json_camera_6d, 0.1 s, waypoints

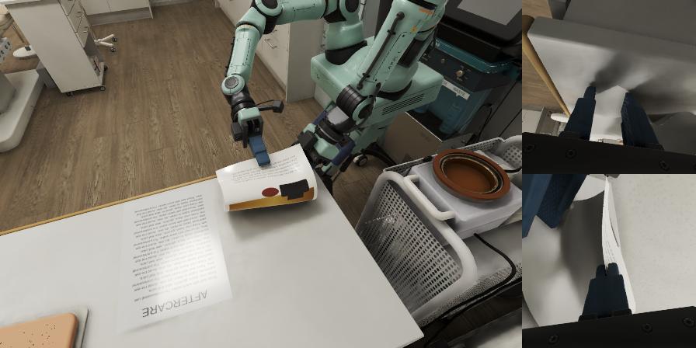R 5 -30 621, 32 86 -40, 7 -44 -89, 2. L 82 -5 688, -57 69 45, 32 69 -65, 34. Camera 1308, -3 -67 -74
{"right": {"position": [0.005, -0.030, 0.621], "rotation": [0.944, -0.264, 0.200, 0.066, -0.441, -0.895], "gripper": 0.002}, "left": {"position": [0.082, -0.005, 0.688], "rotation": [0.756, 0.228, 0.613, 0.322, 0.686, -0.652], "gripper": 0.034}}

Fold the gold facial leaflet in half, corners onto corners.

{"right": {"position": [0.005, -0.029, 0.621], "rotation": [0.943, -0.265, 0.199, 0.066, -0.437, -0.897], "gripper": 0.000}, "left": {"position": [0.085, -0.001, 0.694], "rotation": [0.763, 0.209, 0.612, 0.326, 0.694, -0.642], "gripper": 0.034}}
